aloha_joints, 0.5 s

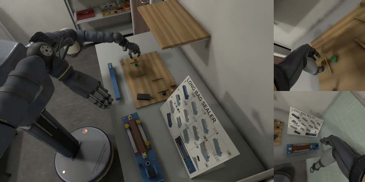R joints 116 16 -82 111 81 -98 94, 440 30 439, 0 0 -100, 100 0 0, 96, tips 15 -12 123, 21 106 124, 4 106 125, -13 107 122, -28 104 102. L joints -37 56 33 90 48 -47 25, 354 667 59, -1 0 -100, -80 -60 1, 20, tips 15 -23 125, 15 -71 125, 6 -43 74, -10 -40 66, -22 -39 60. Torso joints 809. Camera 728 -245 931, -24 55 -80, 95 30 -8
[-0.649, 0.977, 0.577, 1.566, 0.843, -0.825, 0.442, 0.20, 0.015, -0.023, 0.125, 0.015, -0.071, 0.125, 0.006, -0.043, 0.074, -0.010, -0.040, 0.066, -0.022, -0.039, 0.060, 2.017, 0.271, -1.435, 1.931, 1.418, -1.712, 1.637, 1.00, 0.015, -0.012, 0.123, 0.021, 0.106, 0.124, 0.004, 0.106, 0.125, -0.013, 0.107, 0.122, -0.028, 0.104, 0.102, 0.809]

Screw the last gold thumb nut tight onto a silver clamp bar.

[-0.638, 0.971, 0.564, 1.539, 0.839, -0.803, 0.435, 0.20, 0.015, -0.022, 0.125, 0.015, -0.071, 0.125, 0.006, -0.043, 0.075, -0.010, -0.040, 0.067, -0.021, -0.039, 0.060, 2.016, 0.270, -1.436, 1.931, 1.417, -1.712, 1.637, 1.00, 0.015, -0.012, 0.123, 0.021, 0.106, 0.124, 0.004, 0.106, 0.125, -0.013, 0.107, 0.122, -0.028, 0.104, 0.102, 0.809]
